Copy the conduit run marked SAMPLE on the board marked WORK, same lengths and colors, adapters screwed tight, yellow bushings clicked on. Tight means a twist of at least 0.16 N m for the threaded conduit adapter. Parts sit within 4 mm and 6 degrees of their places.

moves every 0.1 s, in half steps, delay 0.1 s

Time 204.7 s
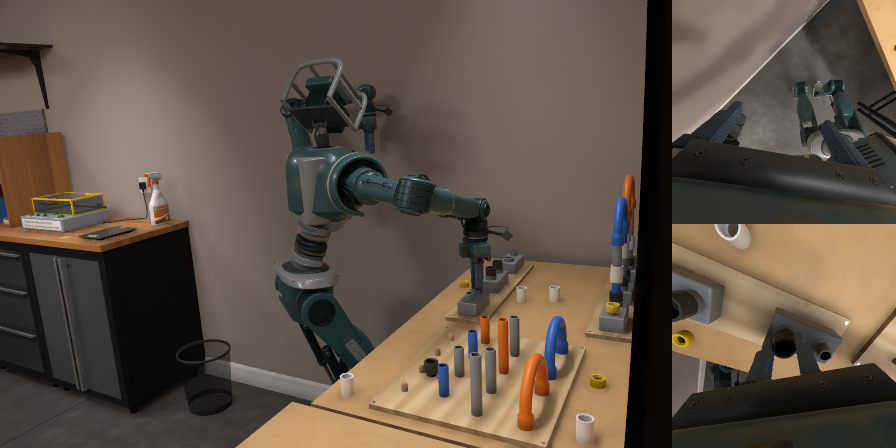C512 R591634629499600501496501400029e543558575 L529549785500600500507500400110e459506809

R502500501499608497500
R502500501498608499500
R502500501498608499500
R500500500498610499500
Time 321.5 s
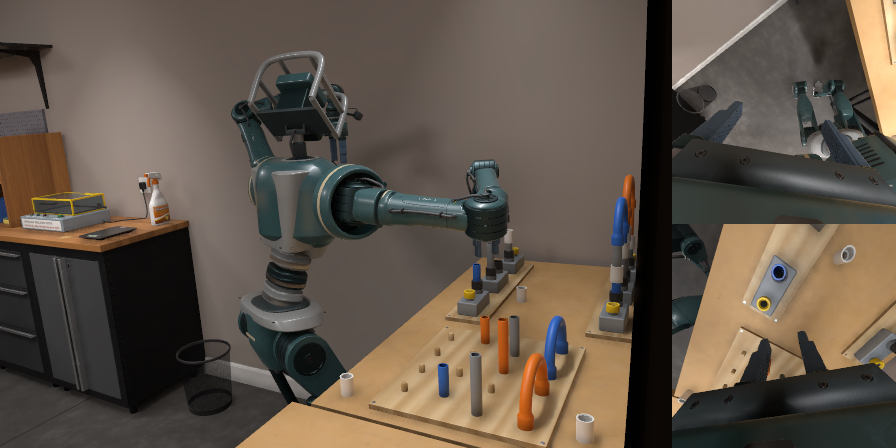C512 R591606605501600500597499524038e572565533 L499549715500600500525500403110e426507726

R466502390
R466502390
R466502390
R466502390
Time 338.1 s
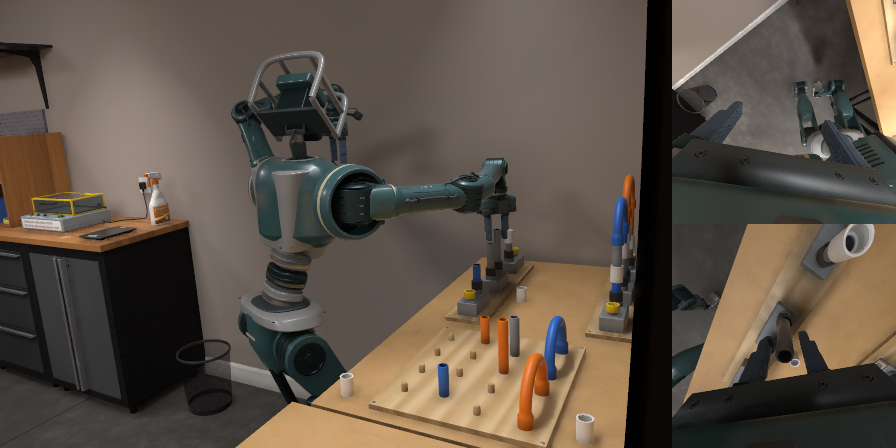C512 R616613672500600501597499524045e579565606 L499549715500600500525500403110e426507726

hold
R500486500
R500462500
R503448486498500499500
R507452460
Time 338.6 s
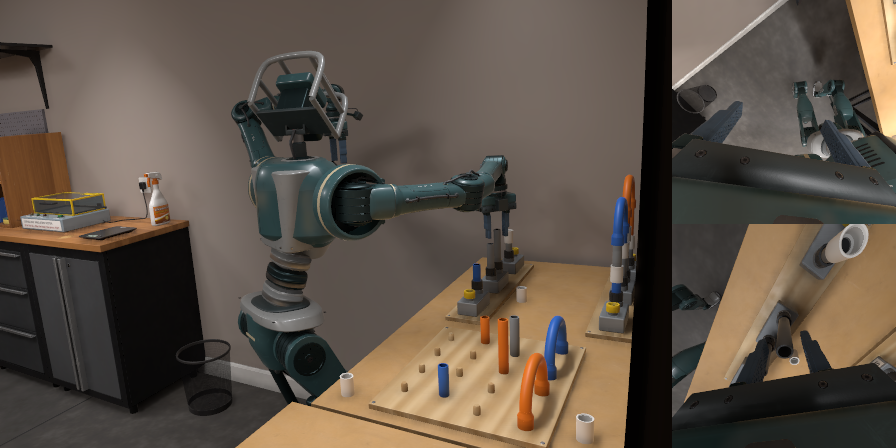C512 R616609672501600501597499524045e579563606 L499549715500600500525500403110e426507726

R512478436
R516516420
R515548418
R515564424
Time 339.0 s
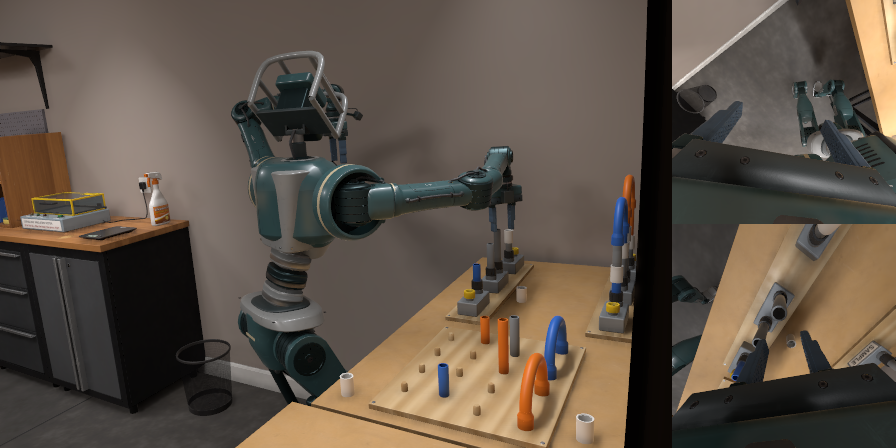C512 R618605660501600500597499524045e583562594 L499549715500600500525500403110e426507726

R512576436
R511584444
R507586455
R506580468
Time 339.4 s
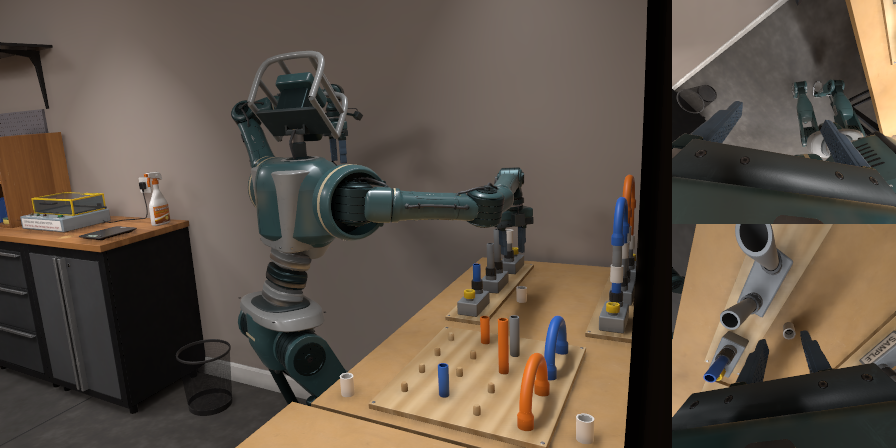C512 R621620646501600500597499524045e585570580 L499549715500600500525500403110e426507726

R504566480
R502546490
R501524496
R500510500
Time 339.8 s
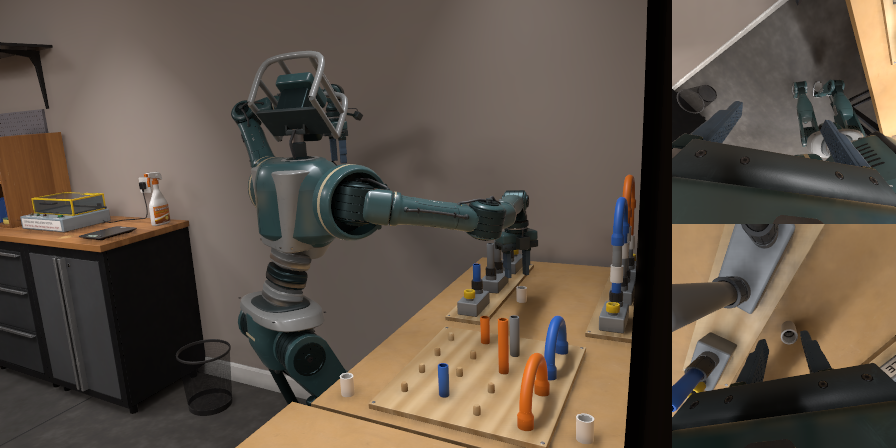C512 R622634641501600500597499524045e584576576 L499549715500600500525500403110e426507726

R500504500
hold
R500500500
hold
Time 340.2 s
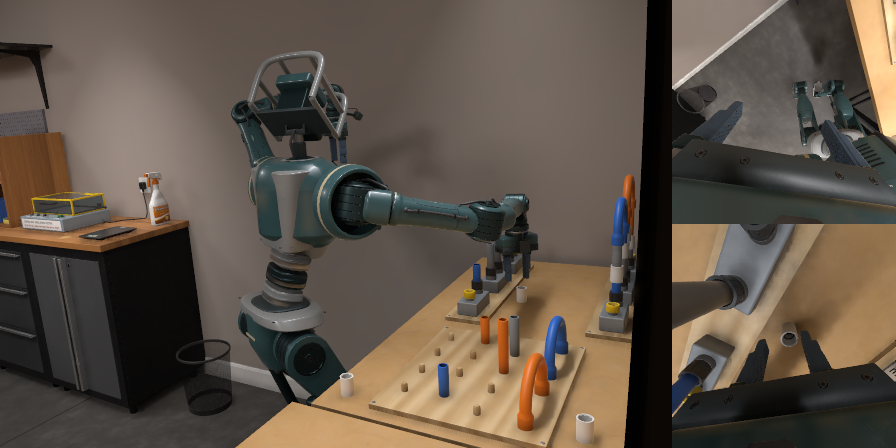C512 R622635641501600500597499524045e584577576 L499549715500600500525500403110e426507726

hold
R507504494499500502500
R511508487501500503500
R511514487
R507518492
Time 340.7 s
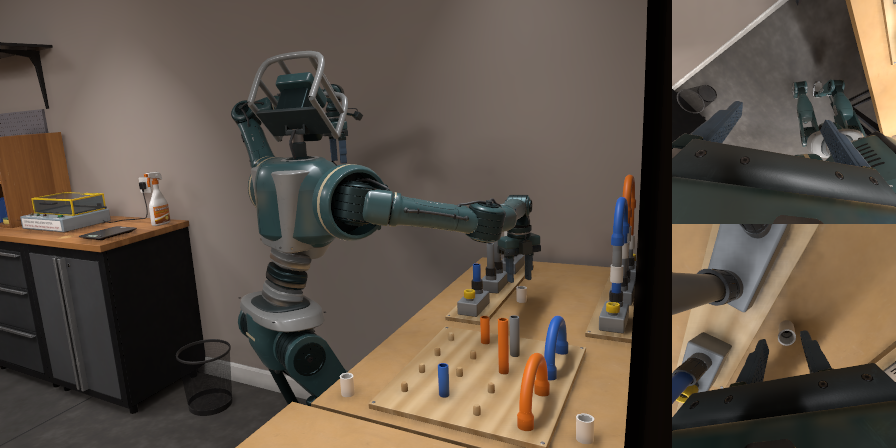C512 R623636640500600500597500524045e584577576 L499549715500600500525500403110e426507726

R503526497
R501532498
R501534498
R500530500
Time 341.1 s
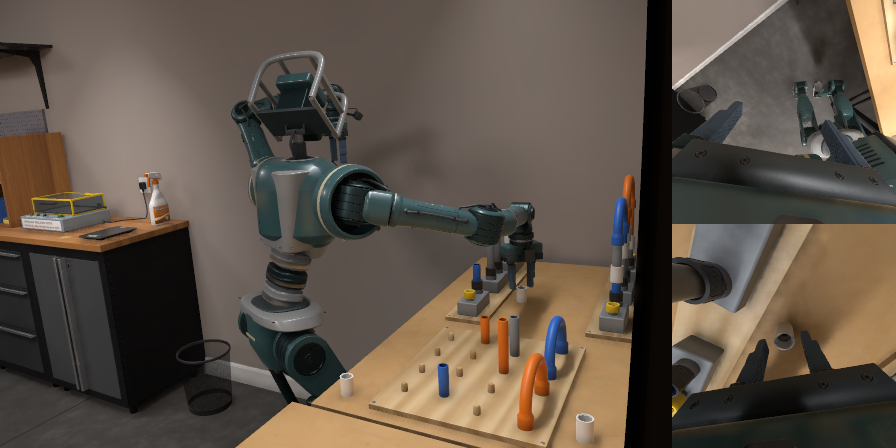C512 R624642639500600500597500524045e583579576 L499549715500600500525500403110e426507726

R497524501
R499514502
R500506500
hold
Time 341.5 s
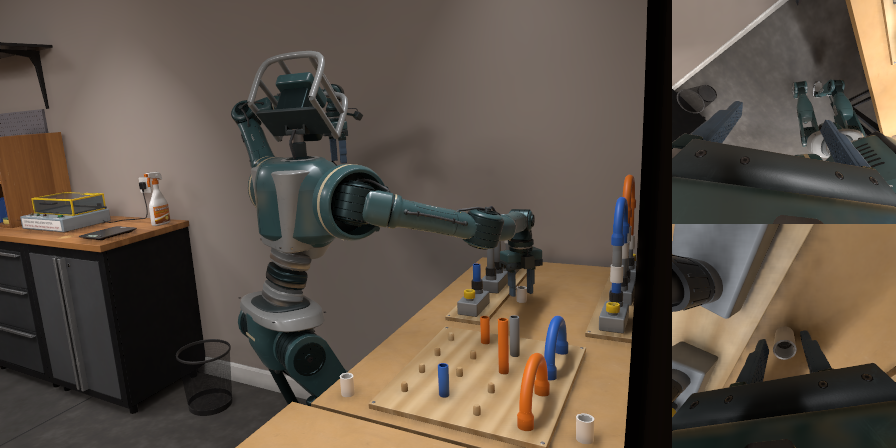C512 R624646639500600500597500524045e582581577 L499549715500600500525500403110e426507726

hold
hold
R500500500500500500460
R500500500500500500460
R500500500500500500460
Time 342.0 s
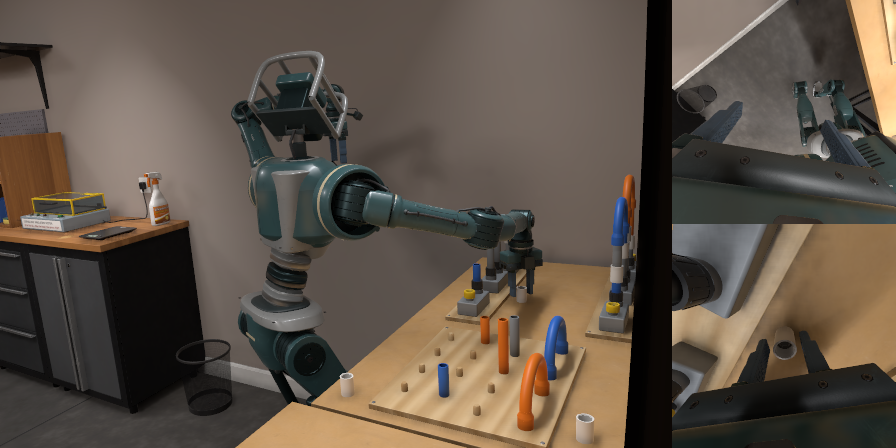C512 R624646639500600500597500524038e582582577 L499549715500600500525500403110e426507726

R500500500500500500466
hold
hold
R500486500
R499462502498500499500
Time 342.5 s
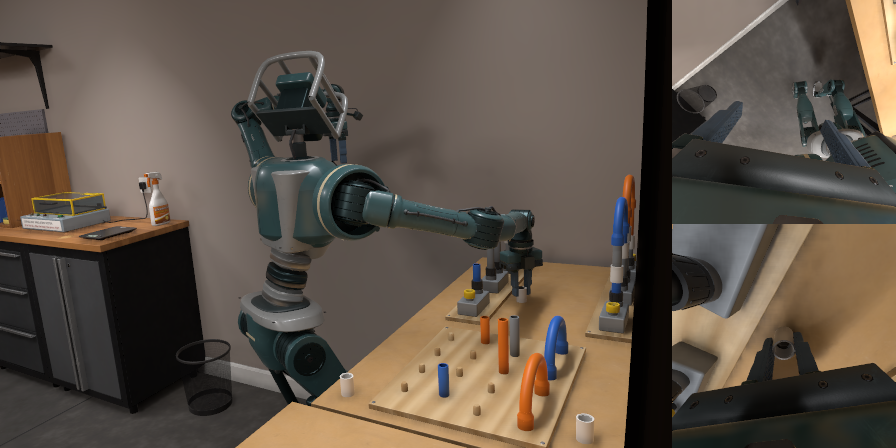C512 R624646639500600500597500524027e582582577 L499549715500600500525500403110e426507726

R499432508
R497412518
R495404530
R490406543
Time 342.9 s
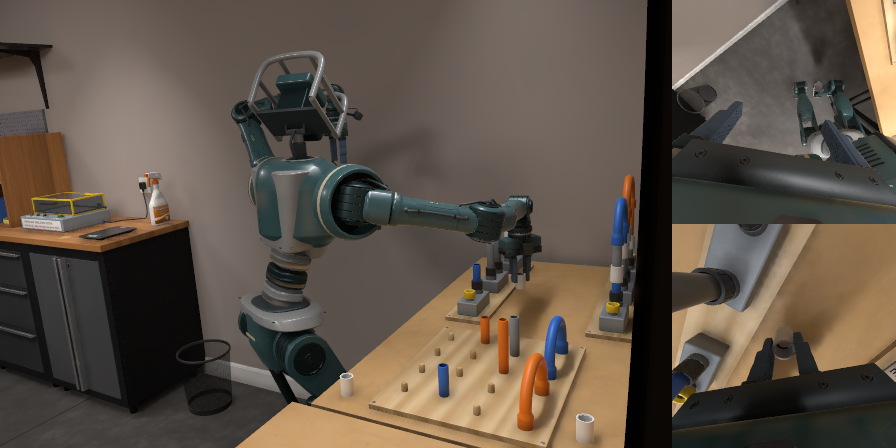C512 R624634641500600500597500524027e584576577 L499549715500600500525500403110e426507726

R487410551
R487412555
R486412557
R486414559
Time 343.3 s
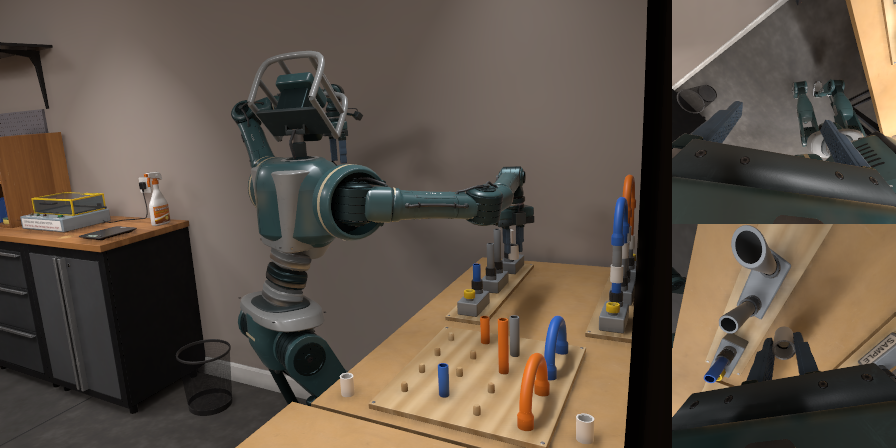C512 R621615650500600499597500524027e585568585 L499549715500600500525500403110e426507726

R487420555
R489428551
R490448543
R492474531
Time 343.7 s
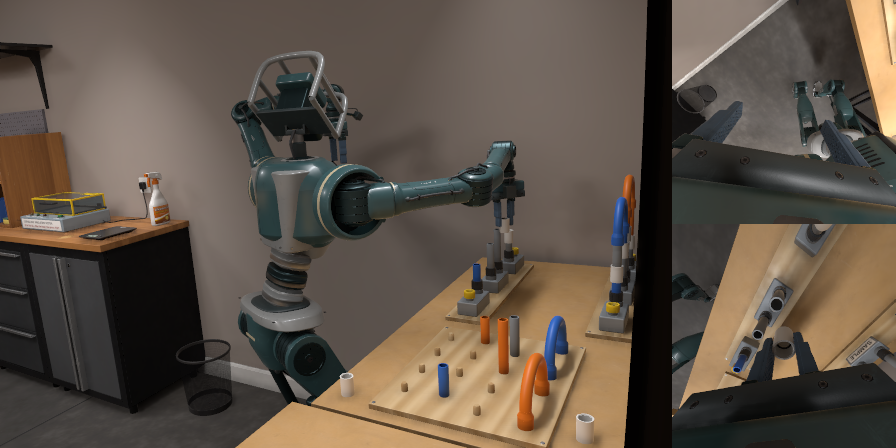C512 R618598662500600499597500524027e582558598 L499549715500600500525500403110e426507726

R495494518
R499502508
hold
hold
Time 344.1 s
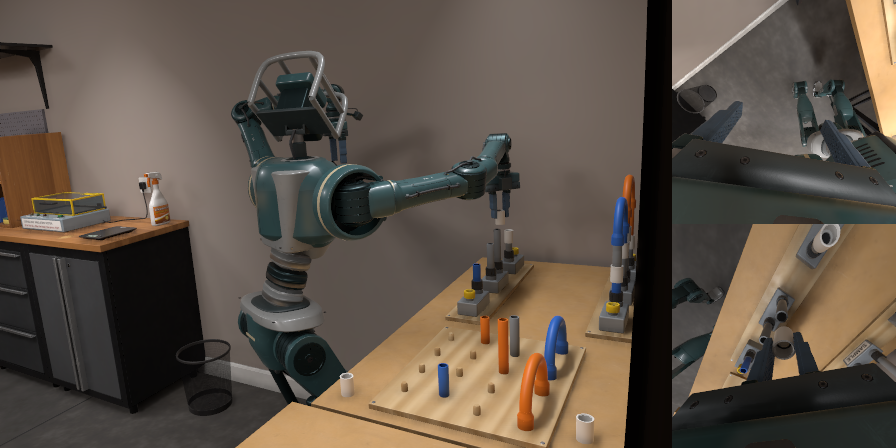C512 R617594667500600499597500524027e581556603 L499549715500600500525500403110e426507726

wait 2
R498510510
R496516522
R494518526
R496514520
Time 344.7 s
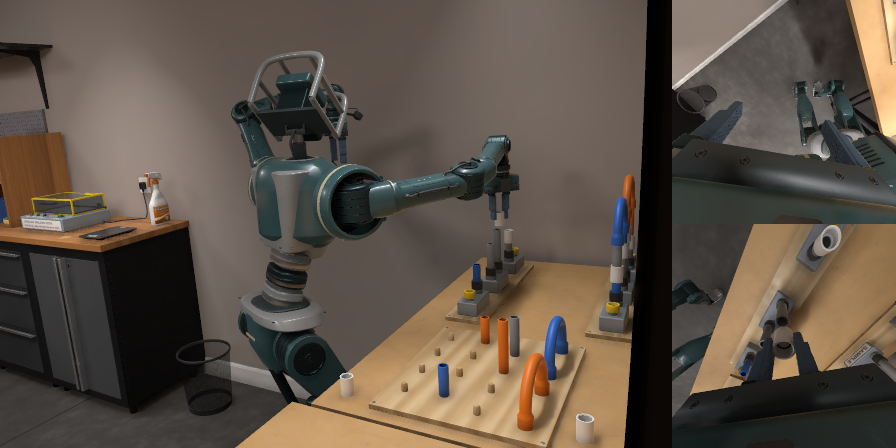C512 R617596669500600499597500524027e580556605 L499549715500600500525500403110e426507726

R498512512
R500510506
R499514502
R500520500
